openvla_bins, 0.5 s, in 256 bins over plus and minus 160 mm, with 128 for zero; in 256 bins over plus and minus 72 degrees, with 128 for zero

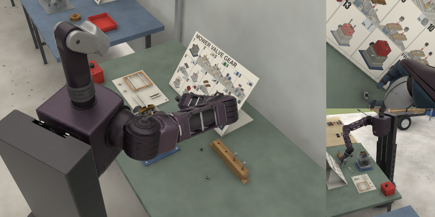R 171 61 1424, -1 71 70, 86 -35 36, 14, tips 13 21 105, 13 57 106, 5 37 62, -9 34 56, -18 33 50. Base. Camera 1080, 1 -71 -70

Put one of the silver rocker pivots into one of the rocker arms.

126 139 143 128 128 128 43 128 128 128 128 128 128 128 128 128 128 128 128 128 128 128 128 128 128
